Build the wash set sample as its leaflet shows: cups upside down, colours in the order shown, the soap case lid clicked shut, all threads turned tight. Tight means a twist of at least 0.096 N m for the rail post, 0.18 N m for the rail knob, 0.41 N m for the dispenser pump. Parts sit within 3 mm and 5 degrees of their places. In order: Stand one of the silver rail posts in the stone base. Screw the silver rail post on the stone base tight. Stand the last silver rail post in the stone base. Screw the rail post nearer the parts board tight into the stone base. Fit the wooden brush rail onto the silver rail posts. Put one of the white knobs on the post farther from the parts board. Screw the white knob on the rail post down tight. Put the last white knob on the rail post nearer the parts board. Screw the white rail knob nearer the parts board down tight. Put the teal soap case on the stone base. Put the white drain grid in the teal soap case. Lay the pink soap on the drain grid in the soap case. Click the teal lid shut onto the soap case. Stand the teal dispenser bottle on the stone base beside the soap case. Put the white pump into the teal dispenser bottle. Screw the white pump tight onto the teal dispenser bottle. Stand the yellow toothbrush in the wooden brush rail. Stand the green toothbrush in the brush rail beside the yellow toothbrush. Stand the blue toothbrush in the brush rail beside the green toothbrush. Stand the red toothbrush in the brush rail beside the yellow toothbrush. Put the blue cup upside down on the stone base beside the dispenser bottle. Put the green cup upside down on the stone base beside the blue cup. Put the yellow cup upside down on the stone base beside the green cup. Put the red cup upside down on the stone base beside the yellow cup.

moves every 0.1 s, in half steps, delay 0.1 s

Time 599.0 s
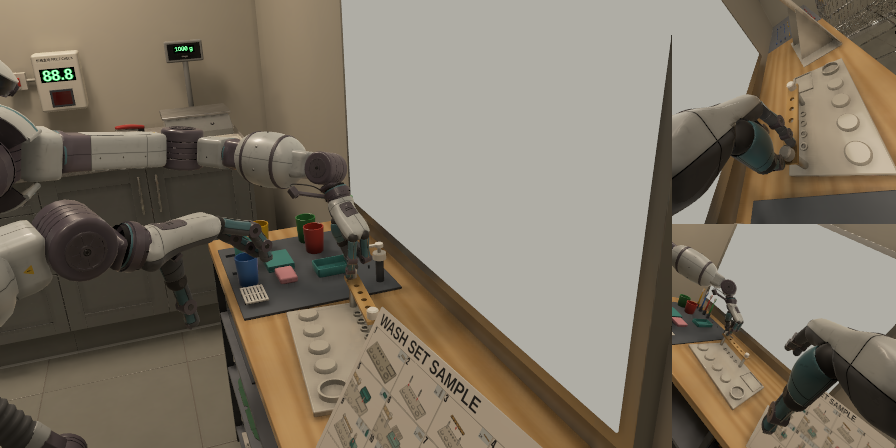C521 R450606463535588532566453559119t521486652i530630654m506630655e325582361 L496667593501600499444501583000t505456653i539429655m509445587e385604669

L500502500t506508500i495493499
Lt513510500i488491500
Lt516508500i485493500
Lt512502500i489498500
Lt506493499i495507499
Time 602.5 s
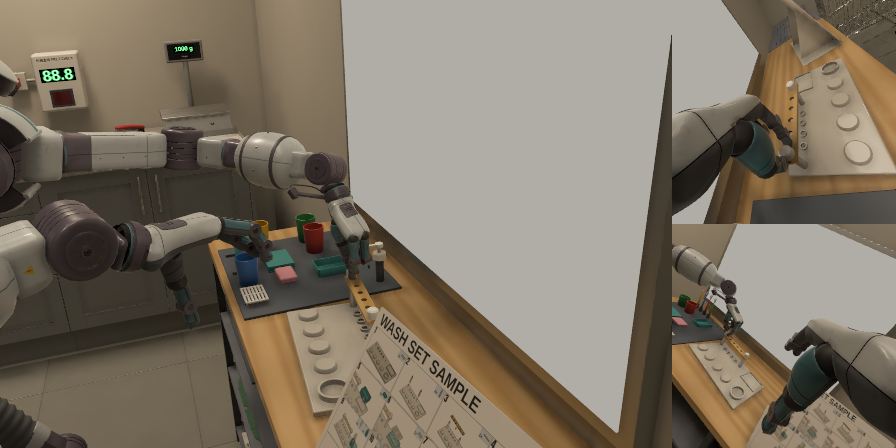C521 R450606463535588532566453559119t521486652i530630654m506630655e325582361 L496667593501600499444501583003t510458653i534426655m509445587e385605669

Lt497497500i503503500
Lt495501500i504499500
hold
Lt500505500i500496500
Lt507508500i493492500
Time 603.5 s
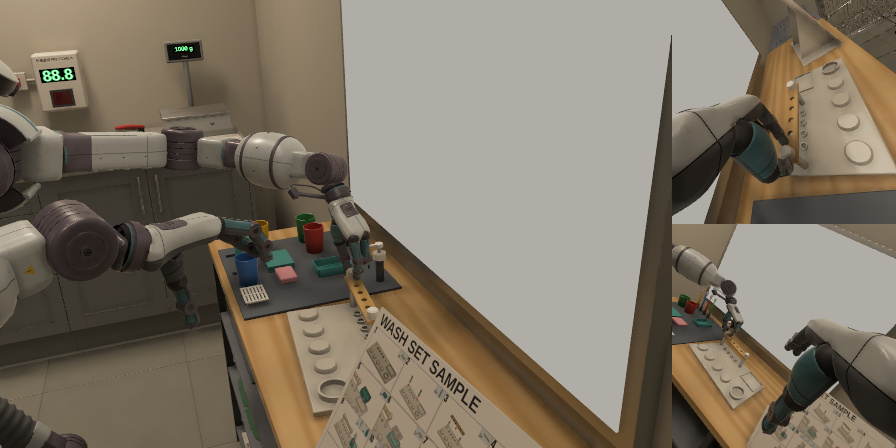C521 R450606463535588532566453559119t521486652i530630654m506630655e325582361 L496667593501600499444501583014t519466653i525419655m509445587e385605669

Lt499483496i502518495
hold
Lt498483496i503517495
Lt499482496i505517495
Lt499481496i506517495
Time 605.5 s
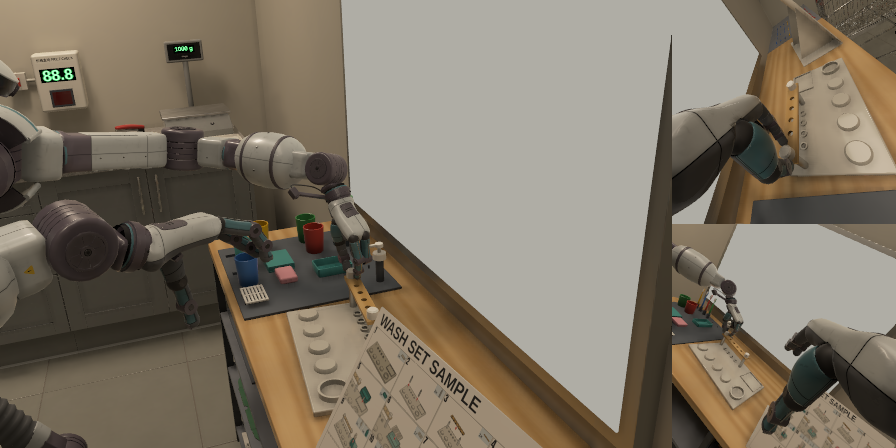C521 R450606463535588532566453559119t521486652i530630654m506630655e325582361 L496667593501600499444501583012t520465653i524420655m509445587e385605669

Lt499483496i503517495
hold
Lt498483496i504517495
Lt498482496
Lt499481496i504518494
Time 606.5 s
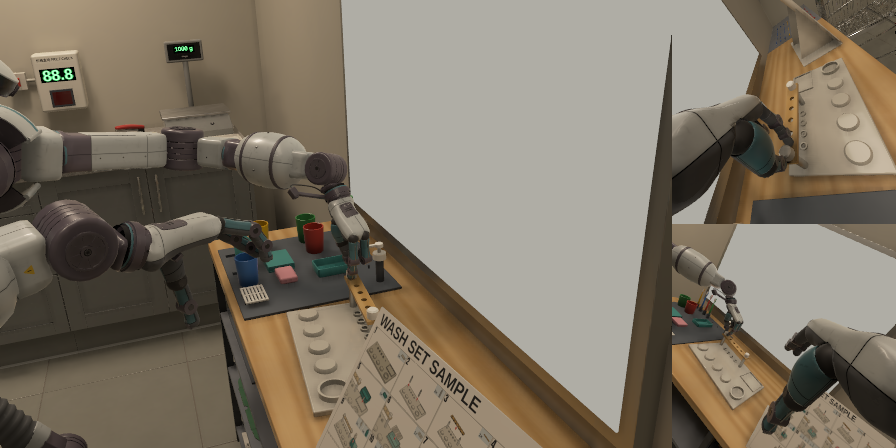C521 R450606463535588532566453559119t521486652i530630654m506630655e325582361 L496667593501600499444501583000t508457652i536428655m509445587e385605669

Lt495502500i504499499
Lt496503500i503498499
Lt501506500i498495500
Lt509509500i491491500
Lt515509500i486491500
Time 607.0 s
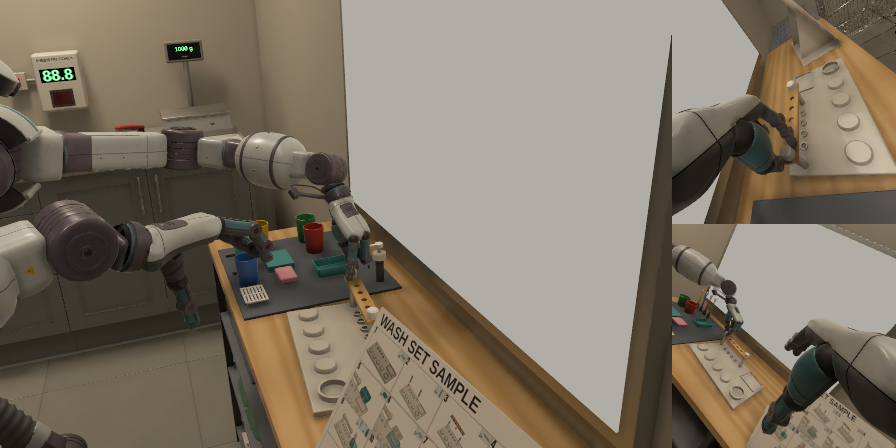C521 R450606463535588532566453559119t521486652i530630654m506630655e325582361 L496667593501600499444501583002t503458653i541427654m509445587e385605669

Lt514507500i486494500
Lt510499499i492502499
Lt505489498i497511498
Lt503482496i501517496
Lt498483496i502517496
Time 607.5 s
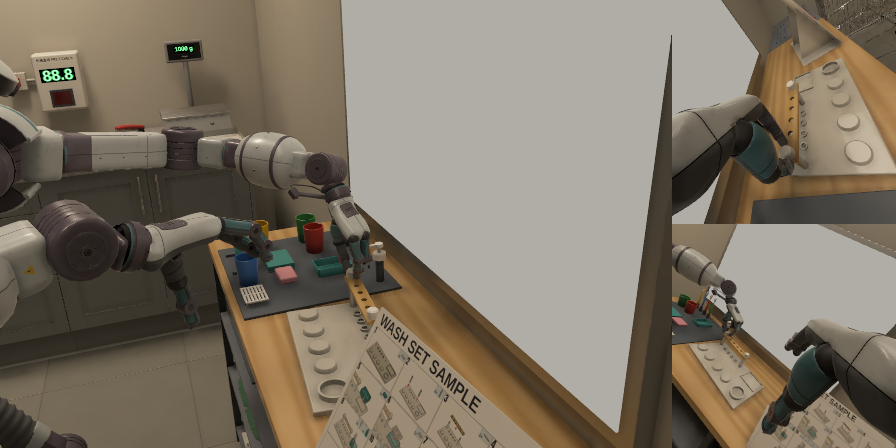C521 R450606463535588532566453559119t521486652i530630654m506630655e325582361 L496667593501600499444501583011t521464652i524421654m509445587e385605669

Li503517496
Lt498483496i504517495
Lt499482496i505517495
Lt499481496i505517495
Lt499480496i504518495
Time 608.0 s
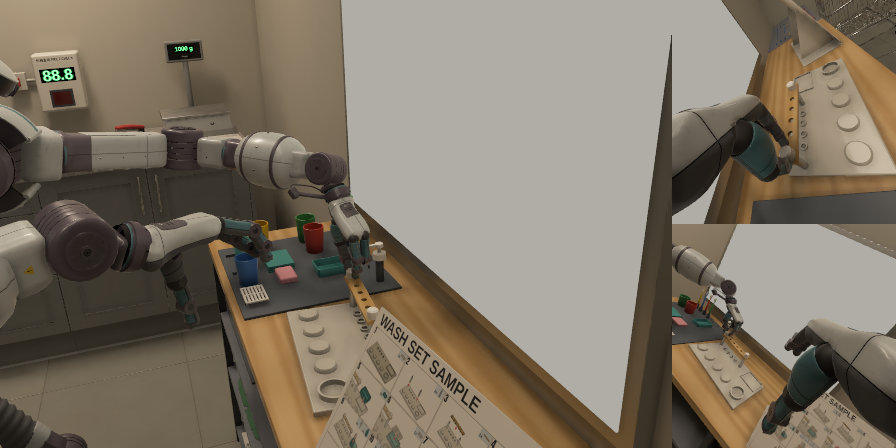C521 R450606463535588532566453559119t521486652i530630654m506630655e325582361 L496667593501600499444501583008t517462653i527423655m509445587e385605669

Lt500480496i503519494
Lt502480496i501519494
Lt504480497i499519494
Lt496497500i502503500
Lt496500500i504500500
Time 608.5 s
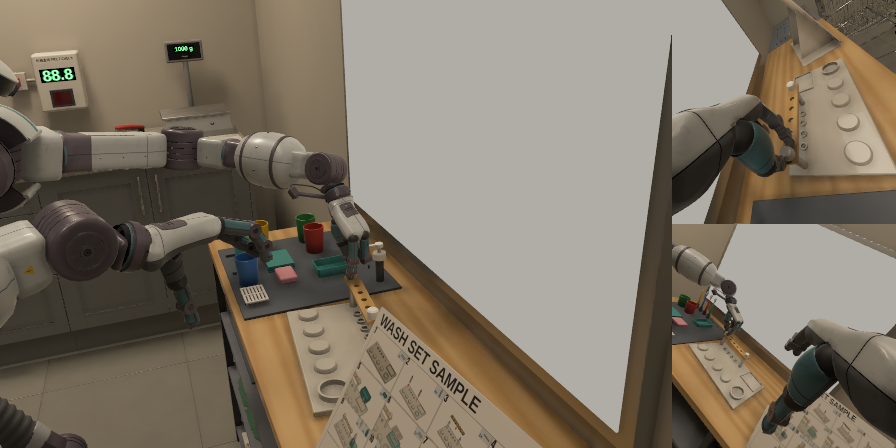C521 R450606463535588532566453559119t521486652i530630654m506630655e325582361 L496667593501600499444501583000t507456652i537429655m509445587e385605669

Lt496502500i504498500
Lt499504500i501496500
Lt506508500i494492500
Lt513509500i487491500
Lt516508500i485493500
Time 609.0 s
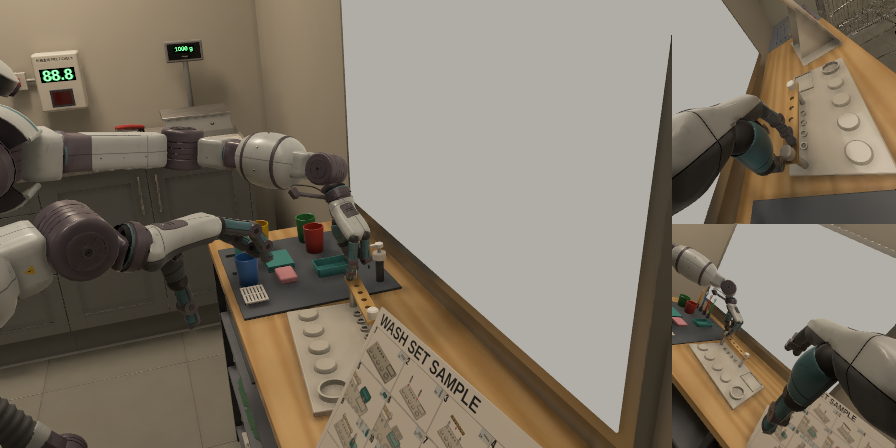C521 R450606463535588532566453559119t521486652i530630654m506630655e325582361 L496667594501600499444501583005t505460653i539425655m509445587e385605669

Lt511502500i489499500
Lt506493498i495508498
Lt503485497i500516497
Lt503482496i502517496
L500500500t499484496i503517495
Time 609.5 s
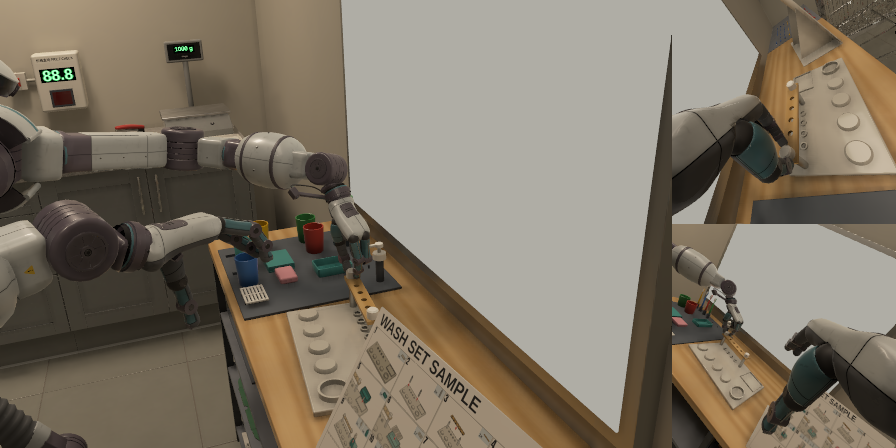C521 R450606463535588532566453559119t521486652i530630654m506630655e325582361 L496667593501600499444501583010t521463652i524422655m509445587e385605669

Lt498483496i504517495
Lt498483496
Lt499482496i505517494
Lt499481496i504518494
Lt500480496i504518494
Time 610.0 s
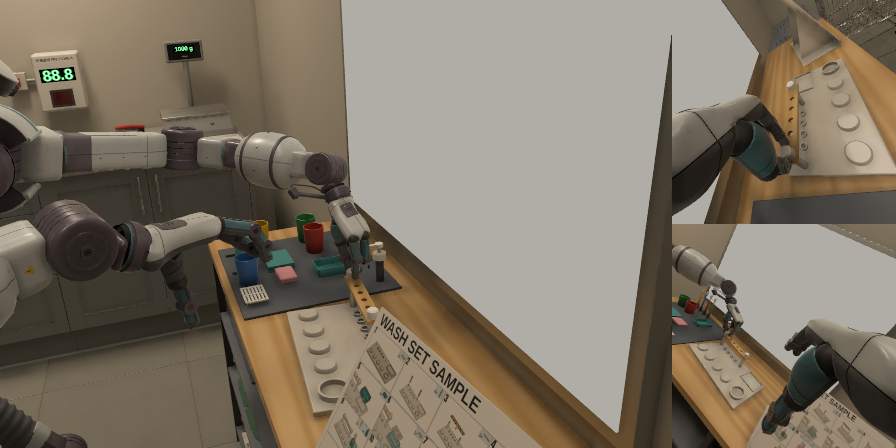C521 R450606463535588532566453559119t521486652i530630654m506630655e325582361 L496667593501600499444501583008t516462653i527423655m509445587e385605669

Lt501480497i502519495
Lt503480497
Li498518494
Lt496499500i503501500
Lt495502500i504499500
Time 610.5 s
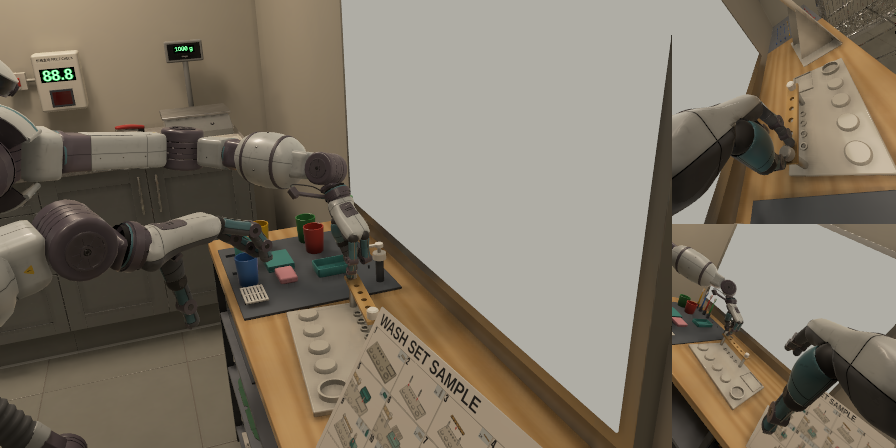C521 R450606463535588532566453559119t521486652i530630654m506630655e325582361 L496667593501600499444501583000t507455653i537429655m509445587e385605669

Lt497504500i503497500
Lt503507500i497494500
Lt510509500i490491500
Lt515509500i485492500
Lt513505500i487496500
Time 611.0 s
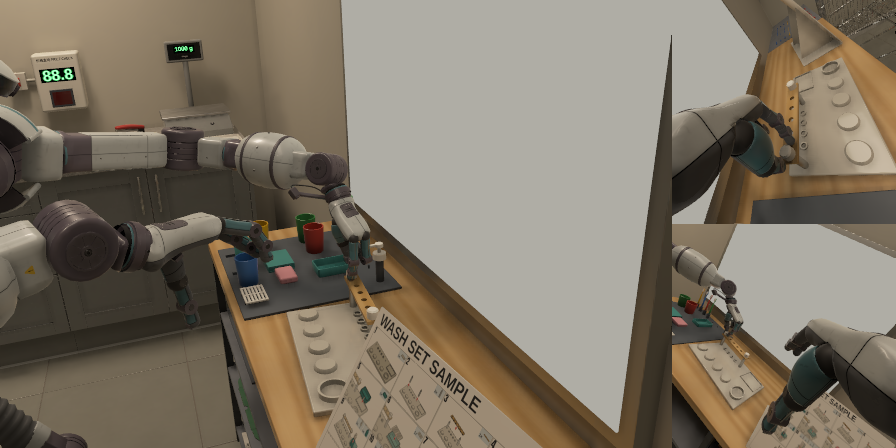C521 R450606463535588532566453559119t521486652i530630654m506630655e325582361 L496667593501600499444501583008t507462653i536423655m509445587e385605669

Lt509497499i493504499
Lt505487497i499513497
Lt503482496i501517496
Lt499483496i503517495
Lt498484496
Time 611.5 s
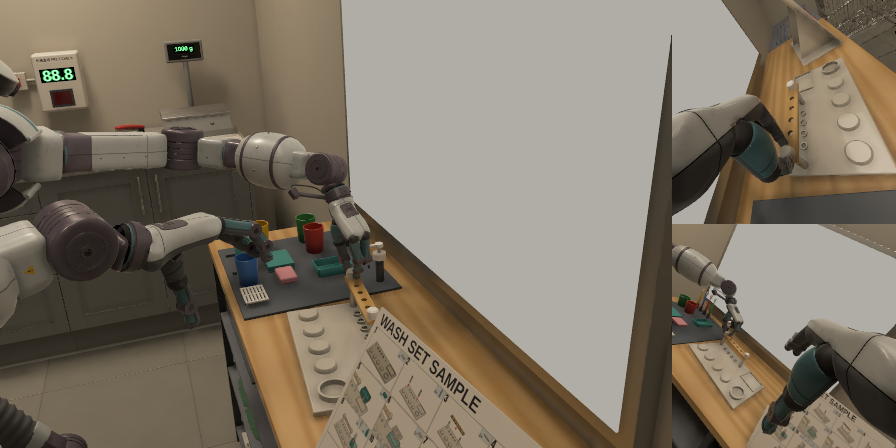C521 R450606463535588532566453559119t521486652i530630654m506630655e325582361 L496667593501600499444501583009t521463652i524422655m509445587e385605669

Lt498483496i504517495
Lt498482496i504517495
Lt499481496i504518495
Lt500480496i504518494
Lt501480496i503519494
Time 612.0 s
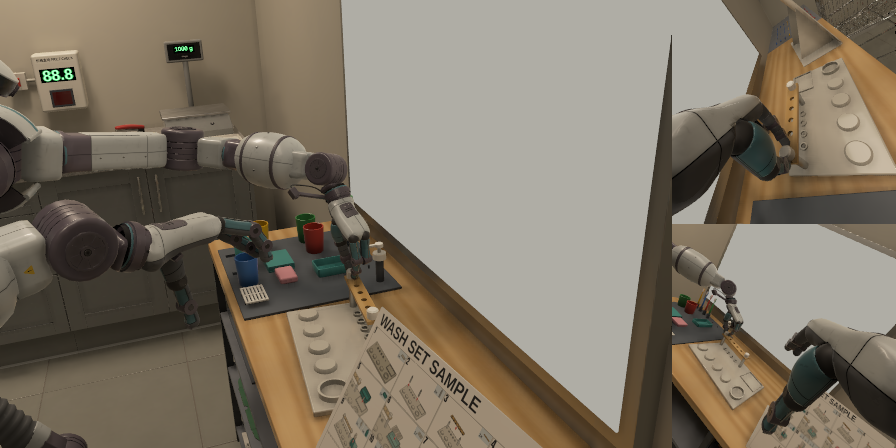C521 R450606463535588532566453559119t521486652i530630654m506630655e325582361 L496667593501600499444501583007t514461653i529424655m509445587e385605669

Lt502480497
Lt504481497i498519494
Lt496498500i502502500
Lt496501500i504500500
Lt496503500i504498500
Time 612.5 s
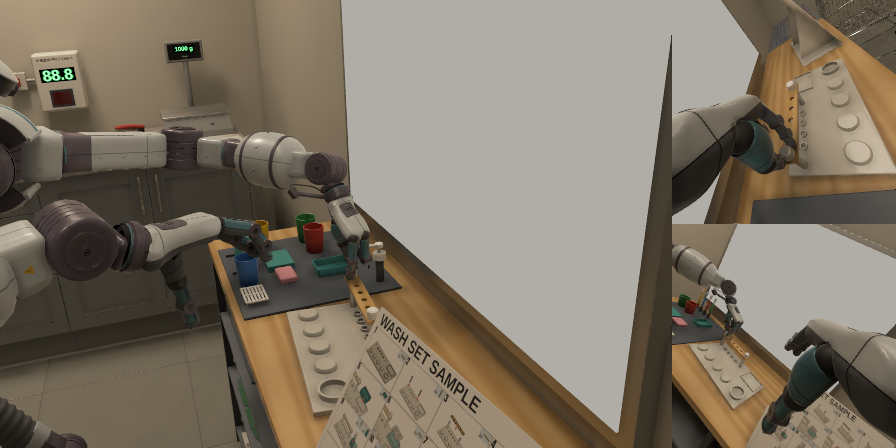C521 R450606463535588532566453559119t521486652i530630654m506630655e325582361 L496667593501600499444501583000t506455653i538429655m509445587e385605669

Lt500505500i500495500
Lt507508500i492492500
Lt514509500i486491500
Lt515508500i485494500
Lt511501499i491500499
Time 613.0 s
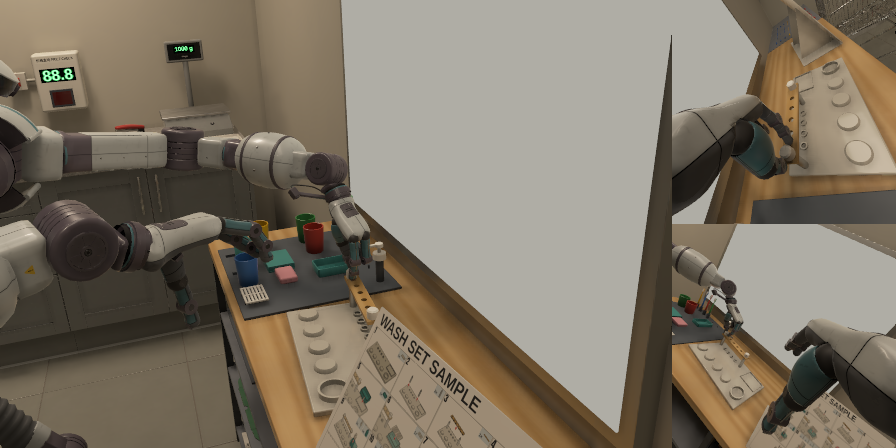C521 R450606463535588532566453559119t521486652i530630654m506630655e325582361 L496667593501600499444501583010t511463653i533421655m509445587e385605669

Lt506491498i497510498
Lt503483497i501517497
Lt499483496i502518496
hold
Lt498483496i503517495
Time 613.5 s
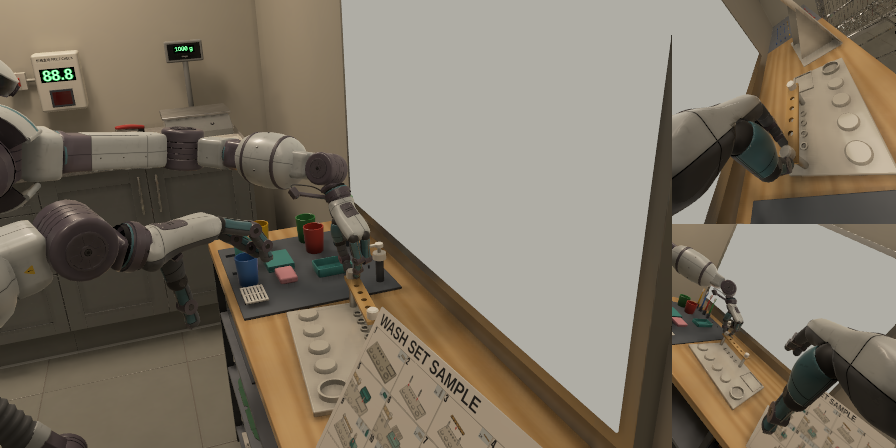C521 R450606463535588532566453559119t521486652i530630654m506630655e325582361 L496667593501600499444501583009t520463653i524423655m509445587e385605669

Lt499482496i505517495
Lt498481496
Lt499480496i505518494
Lt500480496i503519494
Lt502480496i502519494
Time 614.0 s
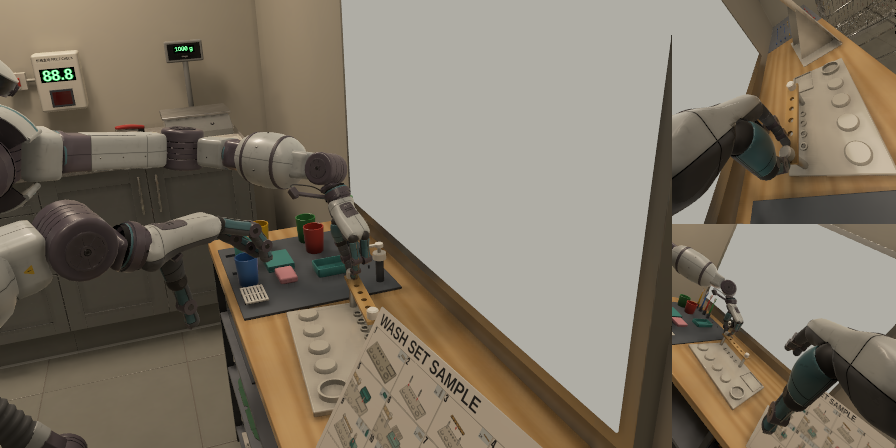C521 R450606463535588532566453559119t521486652i530630654m506630655e325582361 L496667593501600499444501583006t513461653i530424655m509445587e385605669

Lt503481497i499519495
Lt497497500i503504500
Lt496499500i503501500
Lt495501500i504499499
Lt498503500i502497499
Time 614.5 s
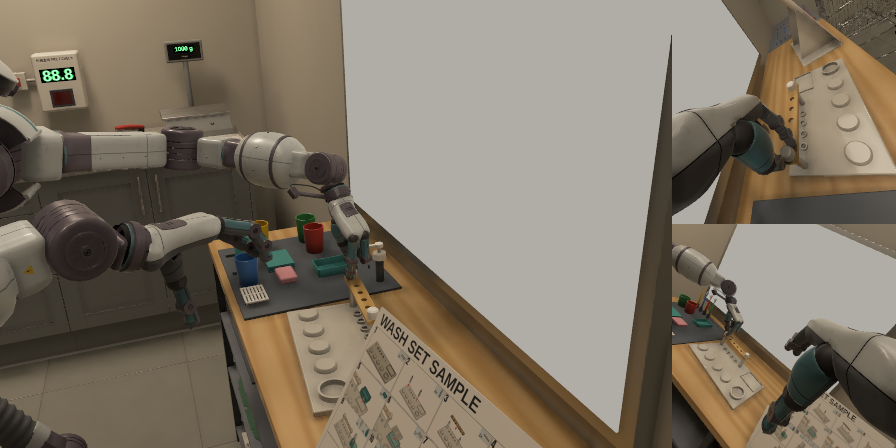C521 R450606463535588532566453559119t521486652i530630654m506630655e325582361 L496667593501600499444501583000t505457653i539429655m509445587e385605669

L500502500t504507500i496493500
Lt512509500i489491500
Lt516508500i485492500
Lt513504500i488497500
Lt507495499i494506499
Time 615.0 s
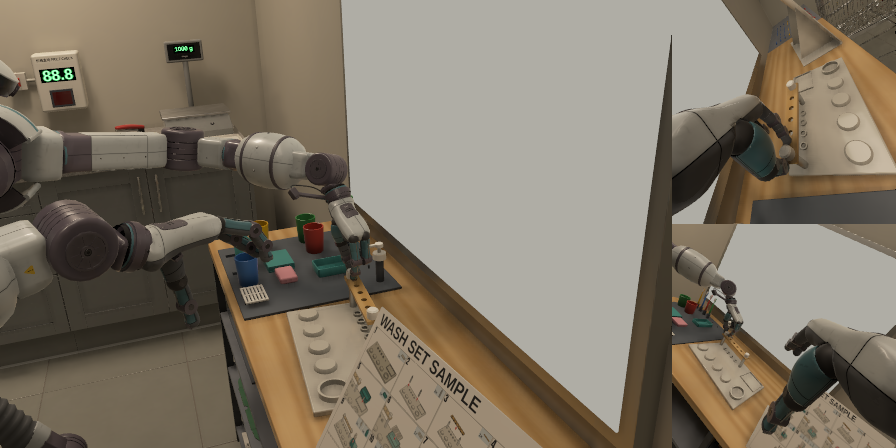C521 R450606463535588532566453559119t521486652i530630654m506630655e325582361 L496667593501600499444501583013t514465653i530419655m509445587e385605669

Lt504486497i499514497
Lt503482496i502517496
Lt499483496i503517496
Lt498484496i503517495
Lt498483496i504517495
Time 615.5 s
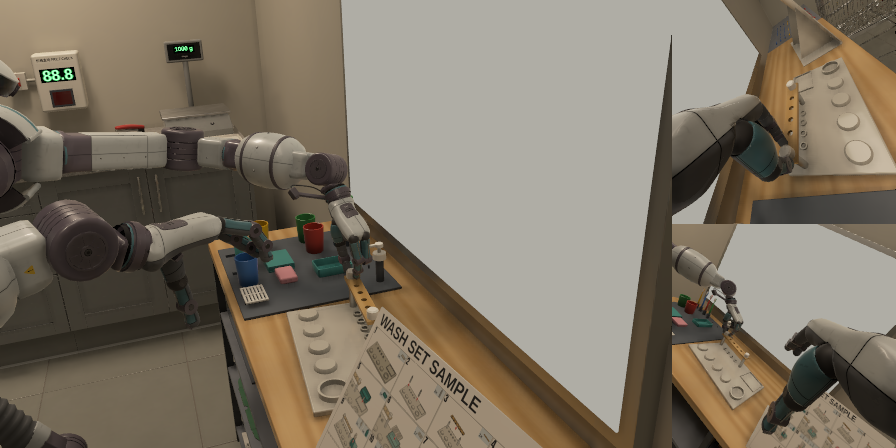C521 R450606463535588532566453559119t521486652i530630654m506630655e325582361 L496667593501600499444501583009t521463653i524422655m509445587e385605669

Lt498482495i504517494
Lt499481496i505518495
Lt499480496
Lt501480497i502519495
Lt502480497
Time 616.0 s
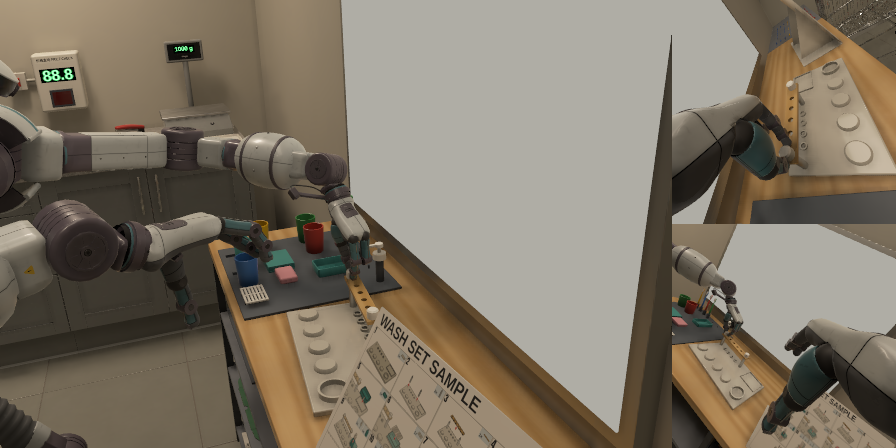C521 R450606463535588532566453559119t521486652i530630654m506630655e325582361 L496667593501600499444501583005t512460653i532425655m509445587e385605669

Lt504480497i498518494
Lt496497499i503502499
Lt495501500i505499500
Lt496502500
Lt501506500i499495500
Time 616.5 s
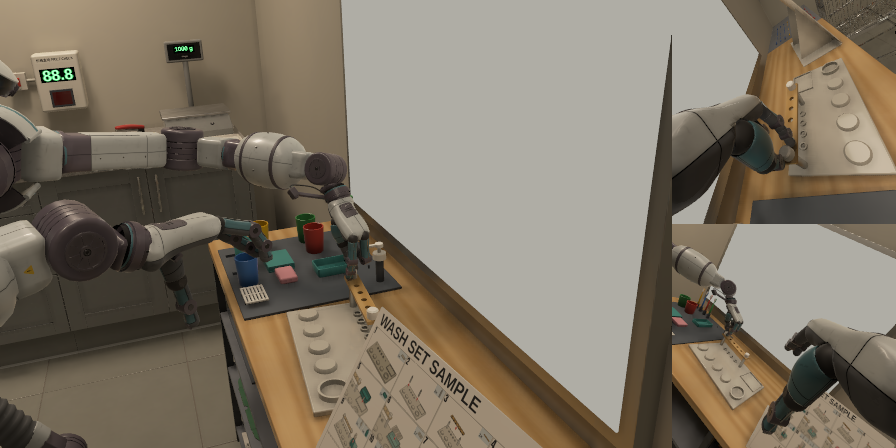C521 R450606463535588532566453559119t521486652i530630654m506630655e325582361 L496667593501600499444501583000t504456653i539428655m509445587e385605669

Lt509509500i492492500
Lt515509500i486491500
Lt515507500i486494500
Lt510499499i492502499
Lt506489497i498511497
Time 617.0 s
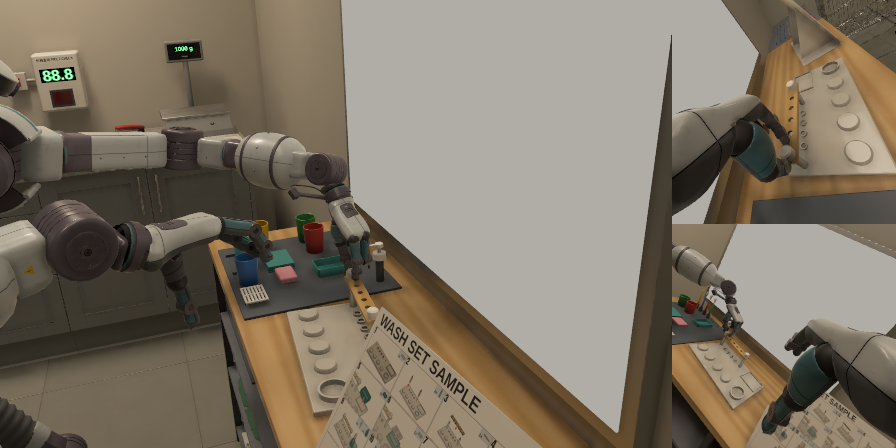C521 R450606463535588532566453559119t521486652i530630654m506630655e325582361 L496667593501600499444501583014t517466653i527418655m509445587e385605669

Lt503482496i501517496
Lt499483496i502517495
Lt498484496
Lt498483496i504517495
Lt498482496i505517495
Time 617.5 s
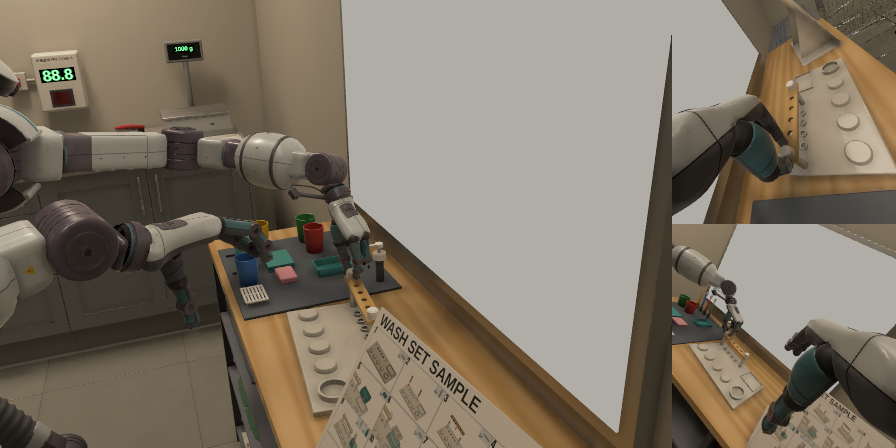C521 R450606463535588532566453559119t521486652i530630654m506630655e325582361 L496667593501600499444501583009t520463652i524422654m509445587e385605669

Lt498481496i505518495
Lt499480496i504518495
Lt500480496i502519494
Lt502480497i501519495
Lt504481497
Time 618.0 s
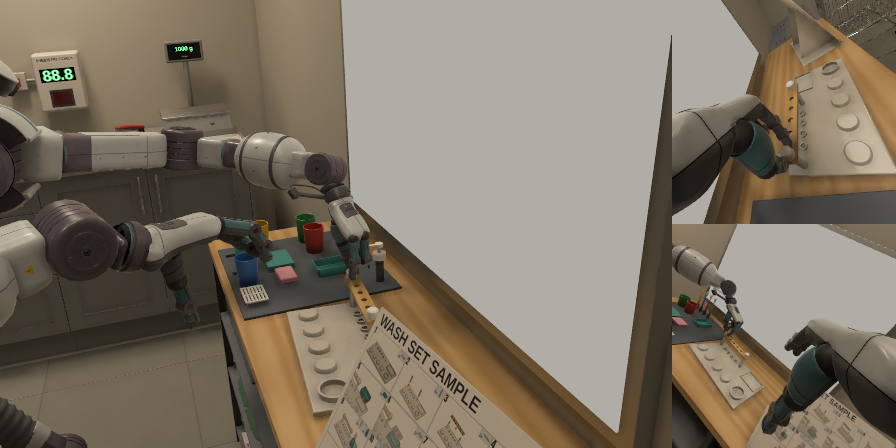C521 R450606463535588532566453559119t521486652i530630654m506630655e325582361 L496667593501600499444501583003t510459653i533426655m509445587e385605669

Lt497497500i504503500
Lt496500500i504500500
Lt495501500i504498500
Lt499503500i501496500
Lt506507500i495493500
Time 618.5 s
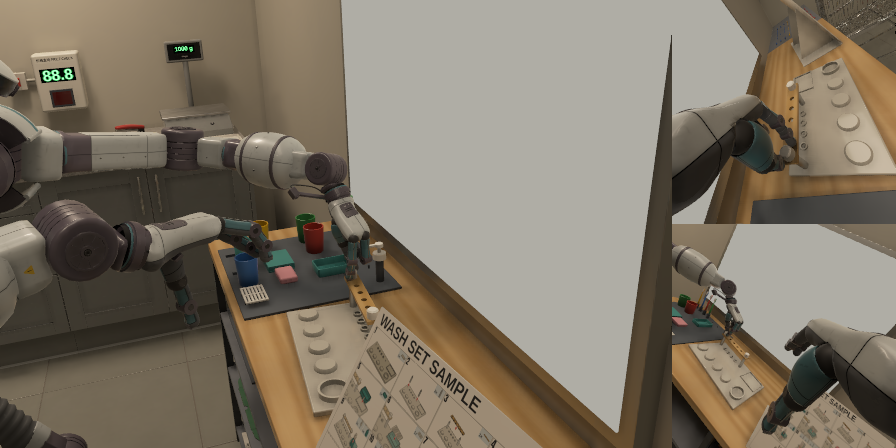C521 R450606463535588532566453559119t521486652i530630654m506630655e325582361 L496667593501600499444501583000t503457653i540428655m509445587e385605669

Lt513510500i488491500
Lt516508500i485493500
Lt512503499i489499499
Lt506493498i495508498
Lt503485497i500515496
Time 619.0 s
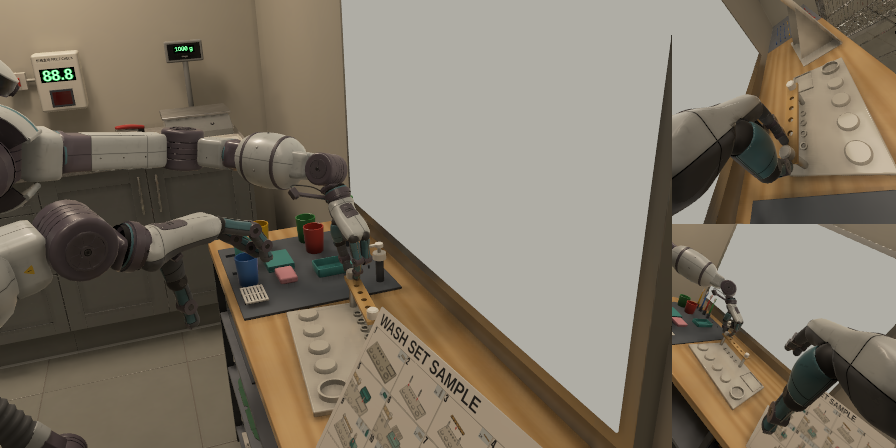C521 R450606463535588532566453559119t521486652i530630654m506630655e325582361 L496667593501600499444501583014t519466653i525419655m509445587e385605669

Lt503482496i502517496
Lt499483496i503517495
Lt498483496
Lt497483496i504517495
Lt498482496i505518495
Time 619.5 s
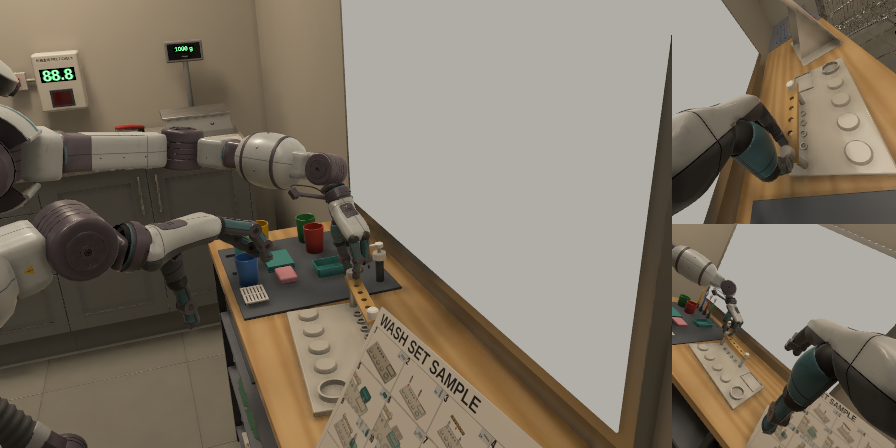C521 R450606463535588532566453559119t521486652i530630654m506630655e325582361 L496667593501600499444501583009t519463653i525423655m509445587e385605669

Lt499481496i505518495
Lt500480496i503518494
Lt501480496i501518494
Lt503480497i500518495
Li498518495
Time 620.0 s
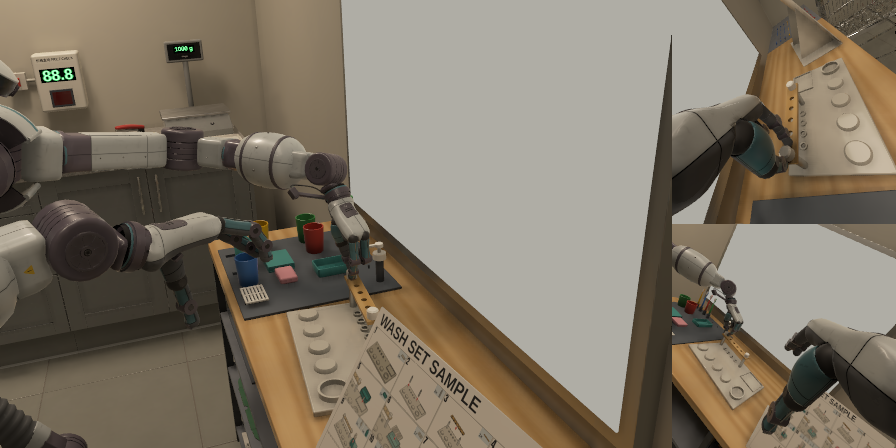C521 R450606463535588532566453559119t521486652i530630654m506630655e325582361 L496667593501600499444501583003t510458653i534426655m509445587e385605669

Lt496498500i503502500
Lt495502500i504498500
Lt497503500i503497500
Lt503506500i498494500
Lt510509500i490492500
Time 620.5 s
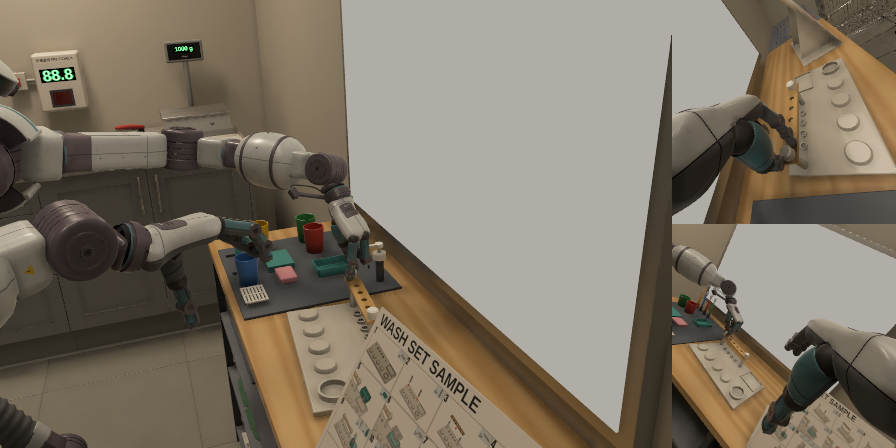C521 R450606463535588532566453559119t521486652i530630654m506630655e325582361 L496667593501600499444501583001t503457653i541428655m509445587e385605669

Lt515509500i485492500
Lt513505500i487496500
Lt508497499i493504499
Lt505488497i499512497
Lt503482496i501517496
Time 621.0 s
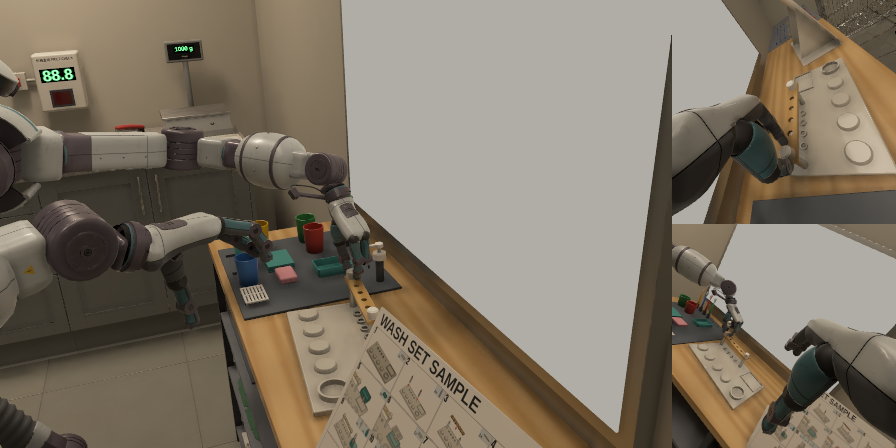C521 R450606463535588532566453559119t521486652i530630654m506630655e325582361 L496667593501600499444501583013t520465653i524420655m509445587e385605669

Lt499483496i502517495
Li503517495
Lt498483496i504517495
Lt498482496i505517495
Lt499481496i505518494
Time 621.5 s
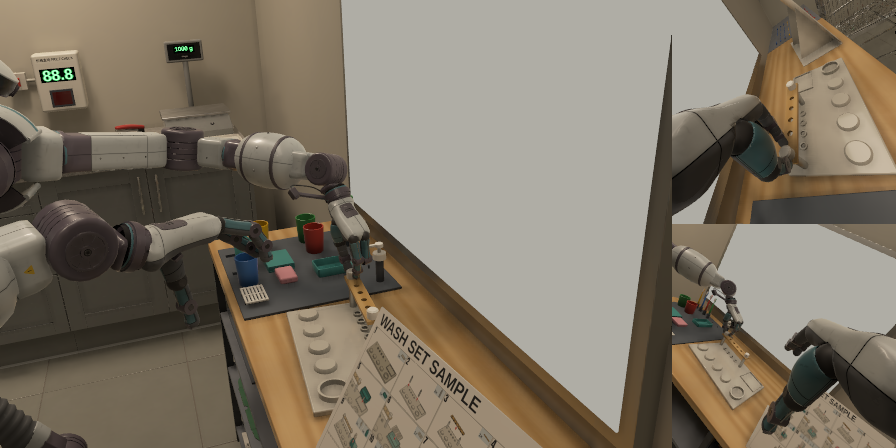C521 R450606463535588532566453559119t521486652i530630654m506630655e325582361 L496667593501600499444501583008t518462653i525423655m509445587e385605669

Lt500480496i504518494
Lt501480496i503519494
Lt503480497i501519495
Li499519495
Lt497498500i502502500
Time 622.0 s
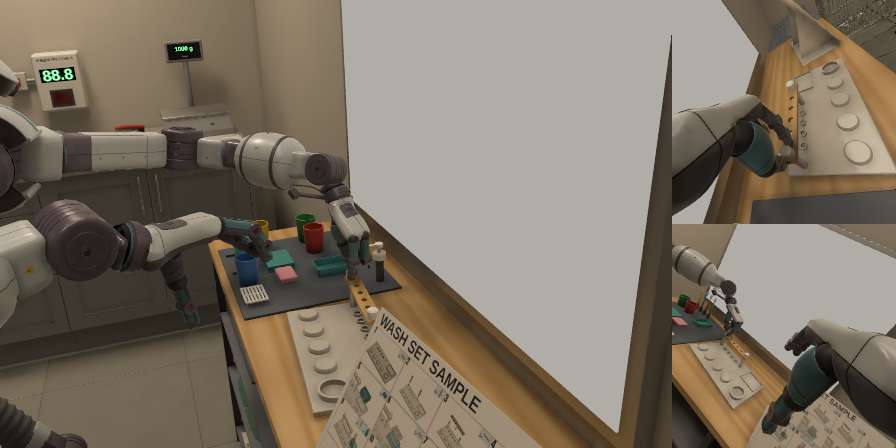C521 R450606463535588532566453559119t521486652i530630654m506630655e325582361 L496667593501600499444501583000t508457652i536428655m509445587e385605669

Lt495501500i503499500
Lt495502500i503498499
Lt500505500i500496499
Lt508508500i494492500
Lt515509500i487491500
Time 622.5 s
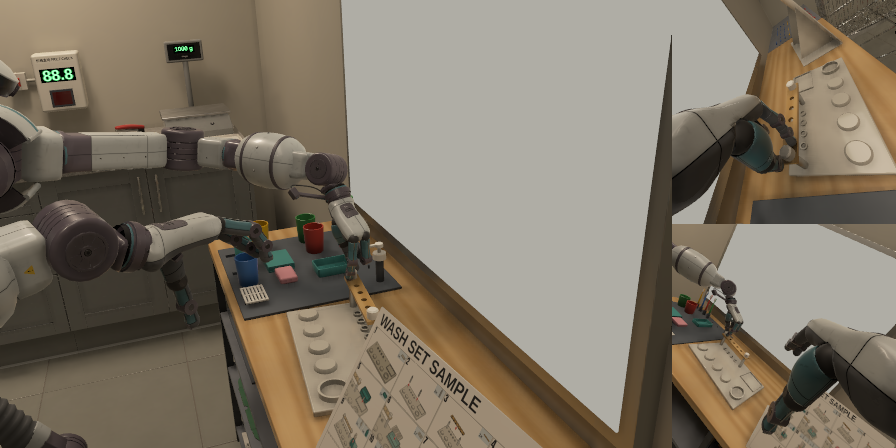C521 R450606463535588532566453559119t521486652i530630654m506630655e325582361 L496667593501600499444501583001t503458653i540427654m509445587e385605669

L500500500t515507500i485493500
Lt510501499i490500499
Lt506491498i497509498
Lt504484497i501517497
Lt499483496i502518496
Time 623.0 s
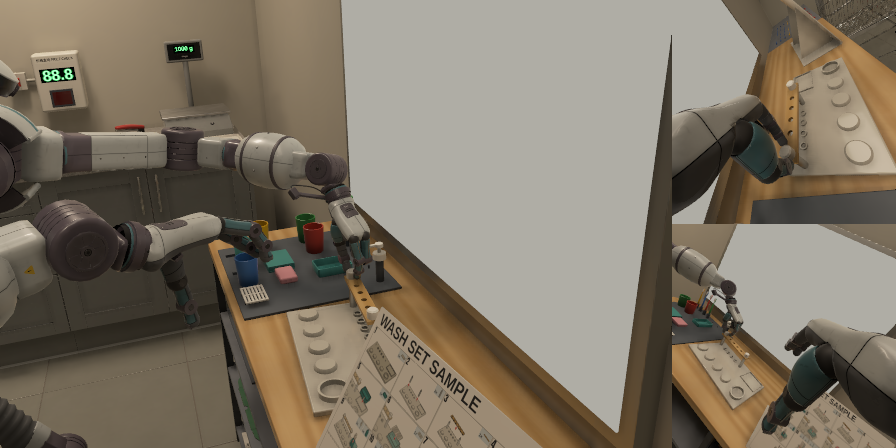C521 R450606463535588532566453559119t521486652i530630654m506630655e325582361 L496667593501600499444501583011t521464652i524421654m509445587e385605669

hold
Lt498483496i503517495
Lt499482496i505517495
Lt498481496i505517495
Lt499480496i505518495
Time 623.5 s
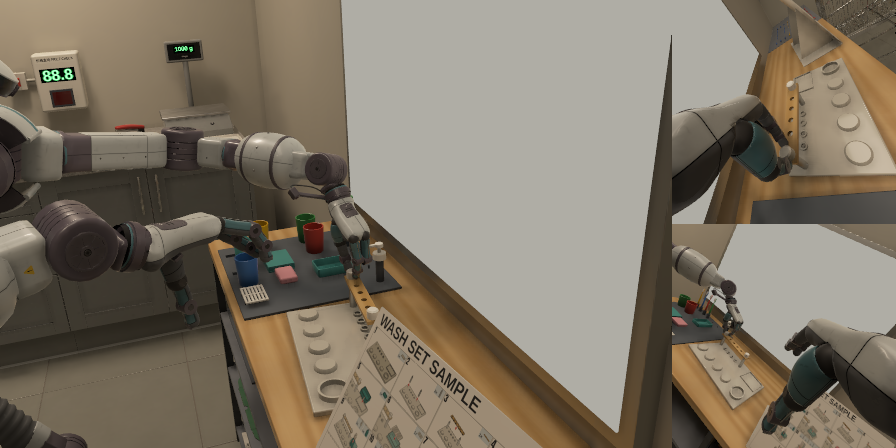C521 R450606463535588532566453559119t521486652i530630654m506630655e325582361 L496667593501600499444502583008t517463653i526423655m509445587e385605669

Lt500480496i503518494
Lt502480497i501519495
Lt504481497i499518494
Lt497497500i503504500
Lt497500500i504501500
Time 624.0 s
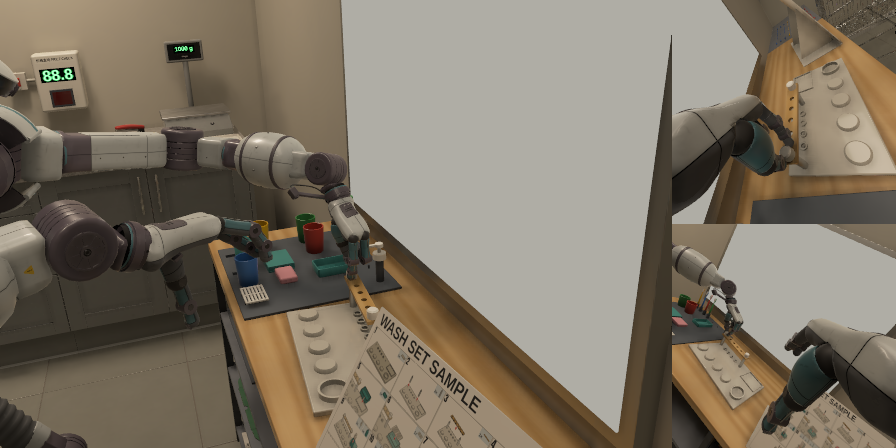C521 R450606463535588532566453559119t521486652i530630654m506630655e325582361 L496667593501600499444501583000t507456653i536428655m509445587e385605669

Lt496502500i505499500
Lt498503500i502497499
Lt504507500i496493499
Lt512509500i489491500
Lt516508500i485492500
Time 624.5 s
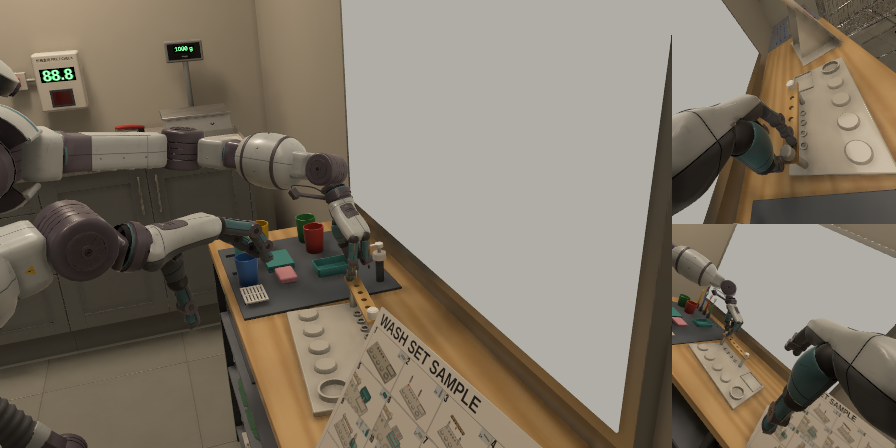C521 R450606463535588532566453559119t521486652i530630654m506630655e325582361 L496668594501600499444501583004t504459653i540426654m509445587e385605669

Lt513504500i488497500
Lt507495499i494506499
Lt504486497i499514497
Lt502482496i501518496
Lt498483496i502517496
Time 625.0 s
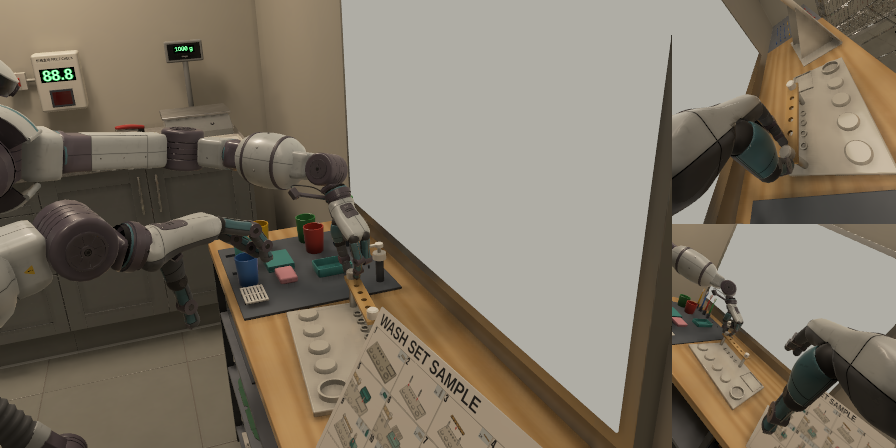C521 R450606463535588532566453559119t521486652i530630654m506630655e325582361 L496667593501600499444501583010t521463653i524422654m509445587e385605669

Li503517495
Lt498483496i505517495
Lt498482495i505517494
Lt499481495i505518494
Lt500480496i504518494
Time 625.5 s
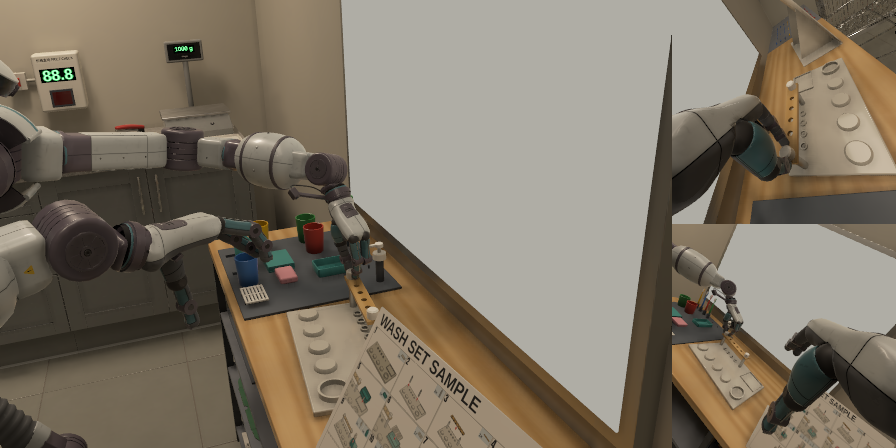C521 R450606463535588532566453559119t521486652i530630654m506630655e325582361 L496667593501600499444501583008t516462653i528423655m509445587e385605669

Lt501479497i502518495
Li500518495
Lt505481497i498518495
Lt496498500i503502500
Lt495501500i504499500
